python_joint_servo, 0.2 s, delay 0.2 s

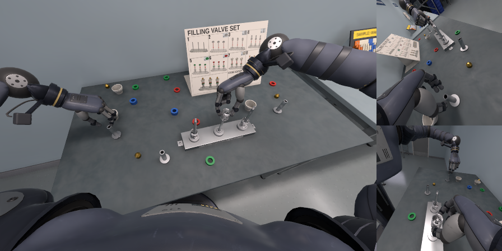R joints 99 46 -100 99 139 -72 -37, 416 -110 153, -45 0 -89, 0 100 0, 14, tips 15 27 124, 16 66 125, 6 45 63, -11 43 56, -22 42 51. L joints 44 95 -48 119 120 -60 -53, 382 339 101, 0 0 -100, -35 94 0, 28, tips 15 -25 125, 24 -68 125, 6 -69 125, -10 -40 66, -22 -39 60. Torso joints 685. Base. Camera 121 4 503, 55 3 -83, 6 -100 0
right.servo_j([1.729, 0.800, -1.742, 1.724, 2.433, -1.257, -0.654])
right.gripper.move(0.014)
right.move_thumb(0.015, 0.027, 0.124)
right.move_index(0.016, 0.066, 0.125)
right.move_middle(0.006, 0.045, 0.063)
right.move_ring(-0.011, 0.043, 0.056)
right.move_little(-0.022, 0.042, 0.051)
left.servo_j([0.767, 1.651, -0.836, 2.071, 2.091, -1.047, -0.931])
left.gripper.move(0.028)
left.move_thumb(0.015, -0.025, 0.125)
left.move_index(0.024, -0.068, 0.125)
left.move_middle(0.006, -0.069, 0.125)
left.move_ring(-0.010, -0.040, 0.066)
left.move_little(-0.022, -0.039, 0.060)
torso.move(0.685)
base.move(0.000, 0.000, 0.000)

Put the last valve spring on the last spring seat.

right.servo_j([1.637, 0.787, -1.818, 1.712, 2.385, -1.157, -0.748])
right.gripper.move(0.000)
right.move_thumb(0.016, 0.038, 0.121)
right.move_index(0.016, 0.056, 0.122)
right.move_middle(0.006, 0.044, 0.063)
right.move_ring(-0.011, 0.044, 0.055)
left.servo_j([0.771, 1.652, -0.830, 2.072, 2.094, -1.055, -0.927])
left.move_little(-0.021, -0.039, 0.060)
torso.move(0.682)
